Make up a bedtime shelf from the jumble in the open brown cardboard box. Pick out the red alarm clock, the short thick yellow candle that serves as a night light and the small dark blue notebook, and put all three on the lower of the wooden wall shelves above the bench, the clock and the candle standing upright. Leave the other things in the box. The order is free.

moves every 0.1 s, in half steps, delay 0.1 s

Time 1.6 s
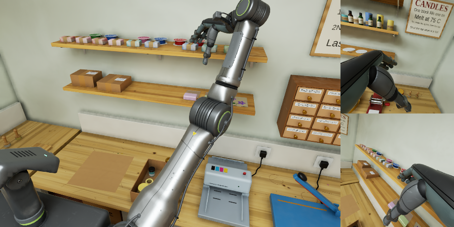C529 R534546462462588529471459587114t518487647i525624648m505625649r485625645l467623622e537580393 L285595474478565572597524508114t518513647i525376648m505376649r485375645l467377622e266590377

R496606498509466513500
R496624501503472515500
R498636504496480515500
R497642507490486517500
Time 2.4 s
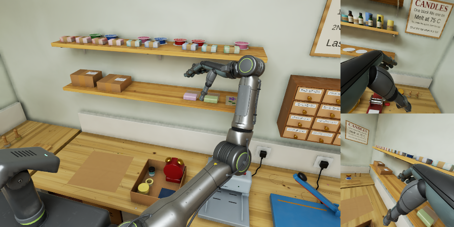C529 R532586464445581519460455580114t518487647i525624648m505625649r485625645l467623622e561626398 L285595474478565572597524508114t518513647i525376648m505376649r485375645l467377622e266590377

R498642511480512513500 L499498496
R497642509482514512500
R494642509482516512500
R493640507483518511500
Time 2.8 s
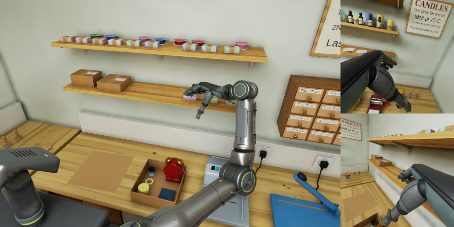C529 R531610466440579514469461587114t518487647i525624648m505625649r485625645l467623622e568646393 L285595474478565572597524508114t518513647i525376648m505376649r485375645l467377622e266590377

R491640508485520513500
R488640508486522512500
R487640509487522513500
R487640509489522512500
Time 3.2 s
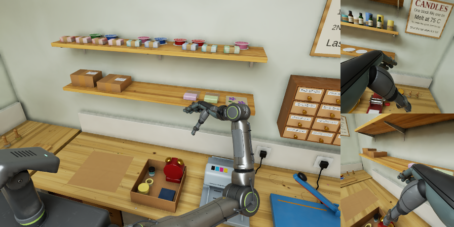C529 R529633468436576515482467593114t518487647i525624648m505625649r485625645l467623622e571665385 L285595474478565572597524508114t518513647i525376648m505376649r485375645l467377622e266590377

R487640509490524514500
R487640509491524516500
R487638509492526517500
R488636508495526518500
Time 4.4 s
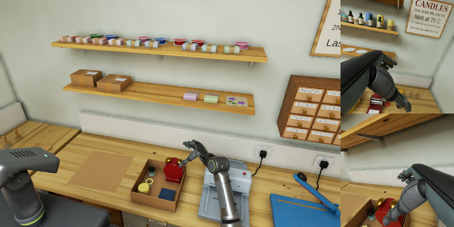C529 R524685473430562535522473594114t518487647i525624648m505625649r485625645l467623622e564710361 L285595474477565572597525508114t518513647i525376648m505376649r485375645l467377622e266589377

hold
R501498497
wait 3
R499496496
hold
hold
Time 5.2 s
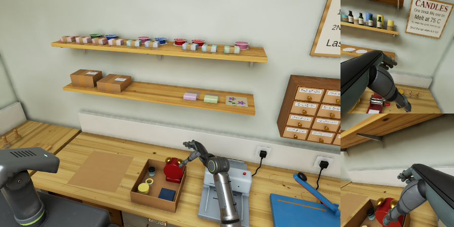C529 R524686473430562535522473594114t518487647i525624648m505625649r485625645l467623622e564711361 L285595474477565572597525508114t518513647i525376648m505376649r485375645l467377622e266589377

R501498497
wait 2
R494514499t500503501i500497501m500497500r500497500l500498501
R486532500t500506501i500494501m500494500r500494500l500496502
R473556504t500509501i500491501m500491500r500491500l500493503
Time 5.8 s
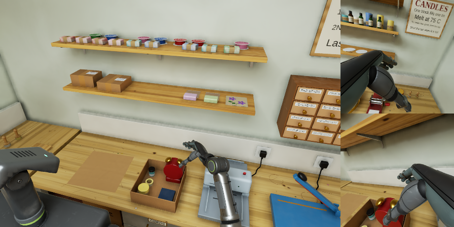C529 R524687473430562535522473594114t518489647i525623649m505623649r485623645l467622623e564711361 L285595474477565572597525508114t518513647i525376648m505376649r485375645l467377622e266589377

R466570506t500510500i500490500m500490500r500490500l500494503
R464578508503502501500t500510500i500490500m500489500r500489500
R464576508t500510500i500491500m500489500r500490500l500495502
R470568506t500510501i500496500m500497500r500495500l501494503
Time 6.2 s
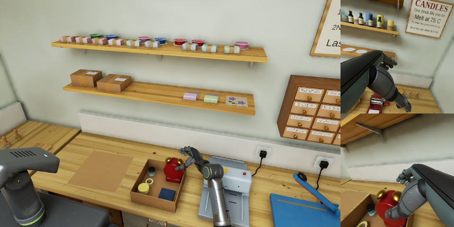C529 R518698475430562536523472593090t518502648i525609650m505610649r485610645l467615626e557720361 L285595474477565572597525508114t518513647i525376648m505376649r485375645l467377622e266589377

R473556504t500501500i500502500m500499500r500499500l501494503
R481546503t500501500i500500499m500498500r500499500
R484534501t500504500i500497500
R491520501t501522499i500488500m500494500
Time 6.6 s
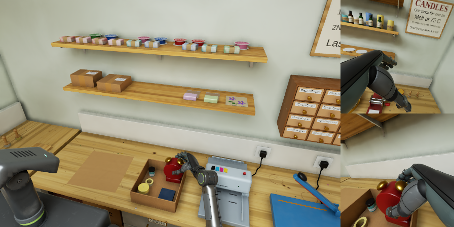C529 R514708476430561536523472593082t518506648i525607649m505606649r485607645l468607630e549728360 L284595474477565572597525508114t518513647i525376648m505376649r485375645l467377622e266589377

Rt500499499i500499500m500499500r500499500
hold
Rt499487500m500502500
Rt499495500
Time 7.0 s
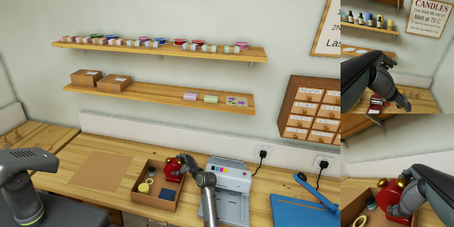C529 R513710476430561536523472593077t518509648i525604649m505604649r485606645l468606630e547730360 L284595474477565572597525508114t518513647i525376648m505376649r485375645l467377622e266589377

Rt500499500
Rt500505500i500496500m500496500r500497500l499498500
Rt500505500i500495500m500495500r500495500l499497500
Rt500505500i500495500m500495500r500495500l499498500
Rt500505500i500495500m500495500r500495500l499501499
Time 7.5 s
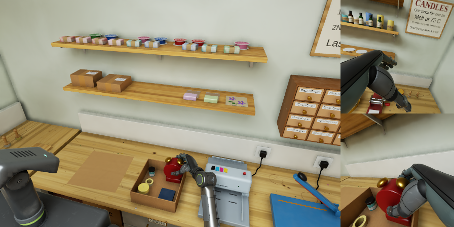C529 R513710476430561536523472593073t518510648i525601649m505600649r485602645l468600632e547730360 L284595474477565572597525508114t518513647i525376648m505376649r485375645l467377622e266589377

Rt500504500i500495500m500495500r500495500l499503498
Rt500504500i500495500m500495500r500495500l499504498
Rt500504500i500495500m500495500r500495500l499509498
Rt500504500i500495500m500495500r500495500
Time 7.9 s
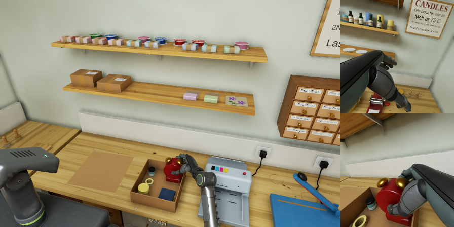C529 R513710476430561536523472593063t518514648i525595649m505595649r485596645l468598632e547730360 L284595474477565572597525508114t518513647i525376648m505376649r485375645l467377622e266589377

Rt500499500i501500500m500495500r500495500
Ri500501500m500495500r500495500
Rm500495500r500495500
Rt501516499i499491499m500496499
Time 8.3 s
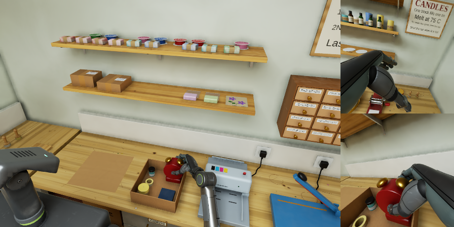C529 R513710476430561536523472593061t518513648i525595649m505590649r485590645l467605630e547730360 L284595474477565572597525508114t518513647i525376648m505376649r485375645l467377622e266589377

Rt502533494i499483497m500493497l500501500
Rt503545488i500477495m500489496l499500500
R501486497t503542489
R501464497t503543488i500475495m500485496r500494499l500499500
R501430497t503542488
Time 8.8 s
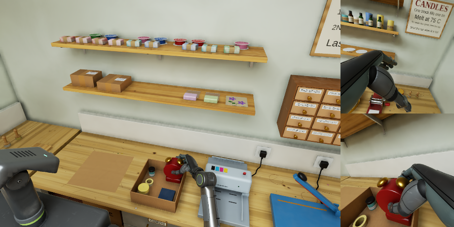C529 R513710476430562536523472593056t518518648i525593649m505590649r485588645l467605630e547730360 L284595474477565572597525508114t518513647i525376648m505376649r485375645l467377622e266589377

R499396498l501499500
R494370499
R487362502500500500500
R471362507
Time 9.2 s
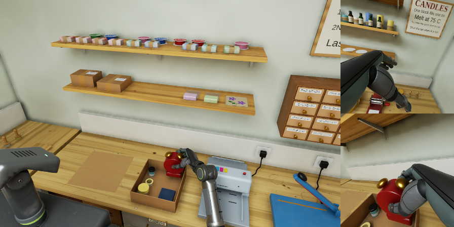C529 R513697476430561536523472593055t516517648i525592649m504589649r485586645l467604630e552723364 L285595474477565572597525508114t518513647i525376648m505376649r485375645l467377622e266589377

R453368513
R436374517
R427378521
R423382521t506544488m501487497r500494499l500499500
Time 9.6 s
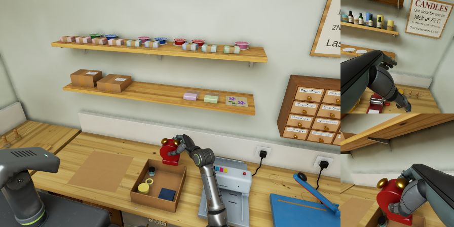C529 R507675478430562536523472593055t516517648i525592649m504589649r485586645l468604630e555713378 L285595474477565572597525508114t518513647i525376648m505376649r485375645l467377622e266589377

R420382521500502500500
R420384521
R418384522
R418384522
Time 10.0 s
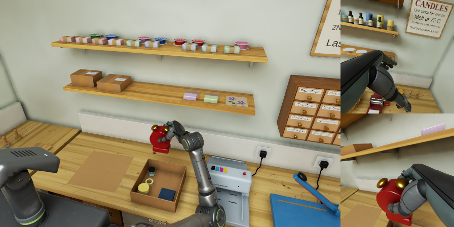C529 R494657482430562536524473593055t517517648i525592649m505589649r485586645l467603630e547703396 L285595474477565572597525508114t518513647i525376648m505376649r485375645l467377622e266589377

R418384522
R421384522500502500500
R421384522
R420384521
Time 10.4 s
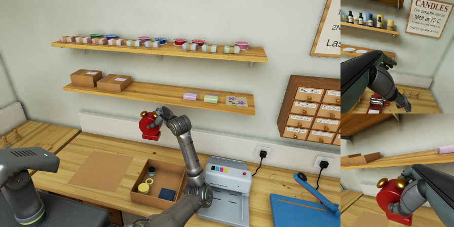C529 R480639487430562536524473593055t518517648i525592649m505588649r485585645l467603630e536691414 L284595474477565572597525508114t518513647i525376648m505376649r485375645l467377622e266590377

R420384521t505544487l500499500
R420384521502502499500
R421382520
R421384522
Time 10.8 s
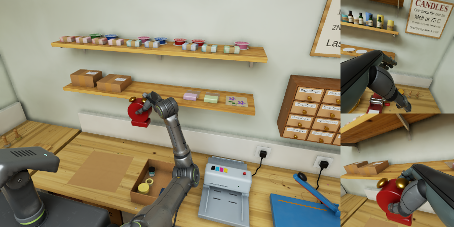C529 R467621491431562537525473593055t518517648i525592649m505589649r485585645l467602630e522675427 L284595474477565572597525508114t518513647i525376648m505376649r485375645l467377622e266589377

R423384526501502502500
R429388538
R440396558
R459412581
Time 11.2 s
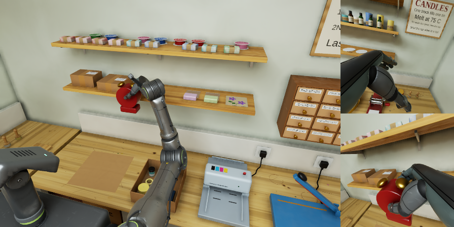C529 R454603496431562537526473593055t518517648i525592649m505589649r485585645l467602630e509657435 L284595474477565572597525508114t518513647i525376648m505376649r485375645l467377622e266589377

R483436603
R507462614
R524482614503504501500
R532494604
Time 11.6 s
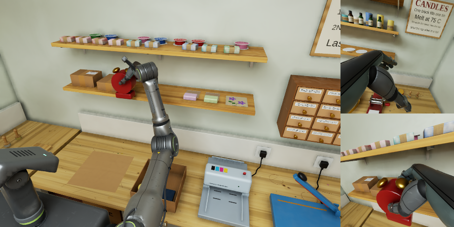C529 R448591512431563536525474593055t518517648i525592649m505589649r485585645l467602630e500643437 L284595474477565572597525508114t518513647i525376648m505376649r485375645l467377622e267589377

R534498593
R531500578
R527502564
R523506548
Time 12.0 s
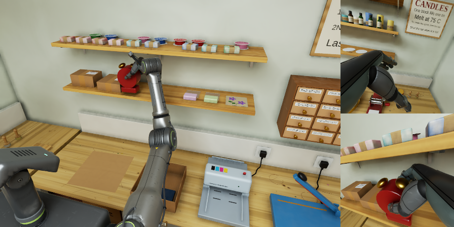C529 R452591527431563537525473593055t518517648i525592649m505589649r485585645l467602630e498635437 L284595474477565572597525508114t518513647i525376648m505376649r485375645l467377622e266589377

R518512534
R512510518
R509506506
hold
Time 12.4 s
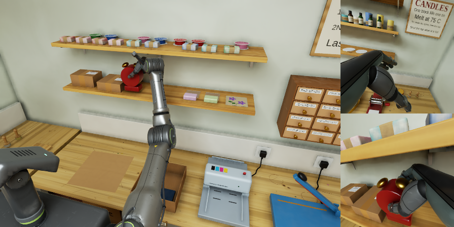C529 R455593536431562538526473593055t518517648i525592649m505589649r485585645l467602630e497633437 L284595474477565572597525508114t518513647i525376648m505376649r485375645l467377622e266589377

R504496495
hold
hold
hold
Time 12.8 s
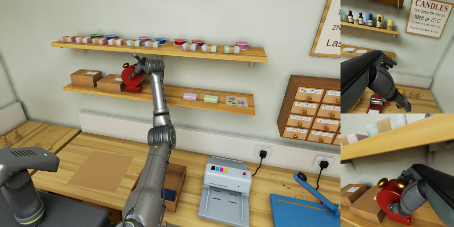C529 R455594537432562538527472592055t518517648i525592649m505589649r485585645l467602630e497634437 L284595474477565572597524508114t518513647i525376648m505376649r485375645l467377622e266589377

hold
R504494492
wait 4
R504498495
R503502493
R503506493
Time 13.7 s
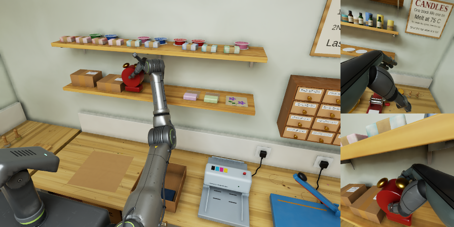C529 R455594536432562538527472592055t518517648i525592649m505589649r485585645l467602630e498634437 L284595474477565572597525508114t518513647i525376648m505376649r485375645l467377622e266589377

R503508493
R502510496
R502510496
R501512494t503544488r501494499l500499500
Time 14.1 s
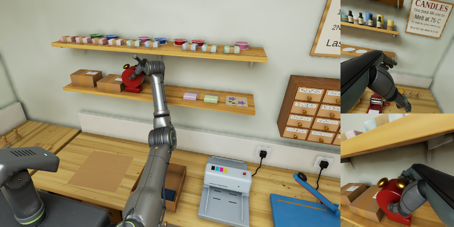C529 R456595536432562538527472592055t519517648i525592649m505589649r485585645l467602630e498636437 L284595474477565572597525508114t518513647i525376648m505376649r485375645l467377622e266589377

R501494494
hold
Rt501543487l500499500
hold
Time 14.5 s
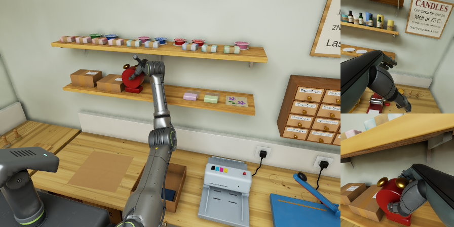C529 R456596536432562538527472592055t520518648i525593649m505589649r485585645l467601630e498636437 L284595474477565572597525508114t518513647i525376648m505376649r485375645l467377622e266589377

hold
hold
R502496496500500500500t500525495i499487498m500493498r500497499
Rt500502500i500499500m500499500r500499500
